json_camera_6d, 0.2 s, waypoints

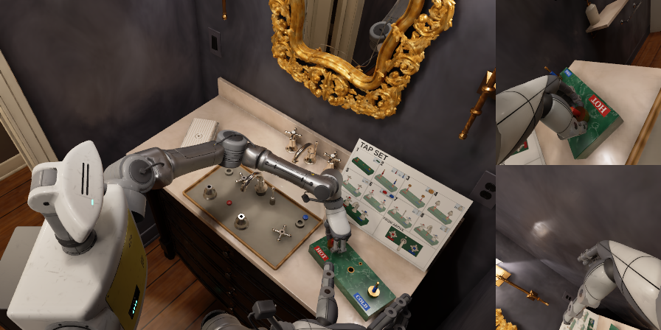R 185 190 637, 51 -54 67, 86 39 -33, 104, tips 9 -10 133, 25 112 135, 7 113 135, -11 113 131. L 291 270 1395, 1 66 75, -34 -70 63, 28, tips 15 -30 134, 25 -73 135, 7 -75 135, -11 -44 65. Base. Camera 1288, -1 -67 -74
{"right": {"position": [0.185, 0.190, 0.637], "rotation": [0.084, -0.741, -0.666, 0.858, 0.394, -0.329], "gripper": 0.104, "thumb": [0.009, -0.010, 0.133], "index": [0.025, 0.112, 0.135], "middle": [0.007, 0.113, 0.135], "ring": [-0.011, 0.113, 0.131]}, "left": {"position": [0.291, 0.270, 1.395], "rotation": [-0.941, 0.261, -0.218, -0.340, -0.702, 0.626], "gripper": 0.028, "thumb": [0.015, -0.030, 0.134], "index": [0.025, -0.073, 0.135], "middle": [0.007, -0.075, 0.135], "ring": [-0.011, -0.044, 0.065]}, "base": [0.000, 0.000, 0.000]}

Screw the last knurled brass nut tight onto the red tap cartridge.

{"right": {"position": [0.186, 0.189, 0.638], "rotation": [0.084, -0.742, -0.665, 0.859, 0.393, -0.329], "gripper": 0.104, "thumb": [0.009, -0.010, 0.133], "index": [0.025, 0.112, 0.135], "middle": [0.007, 0.113, 0.135], "ring": [-0.011, 0.113, 0.131]}, "left": {"position": [0.294, 0.269, 1.395], "rotation": [-0.990, -0.101, 0.100, 0.142, -0.734, 0.665], "gripper": 0.013, "thumb": [0.016, -0.038, 0.131], "index": [0.024, -0.068, 0.134], "middle": [0.006, -0.069, 0.133], "ring": [-0.011, -0.045, 0.063]}, "base": [0.000, 0.000, 0.000]}
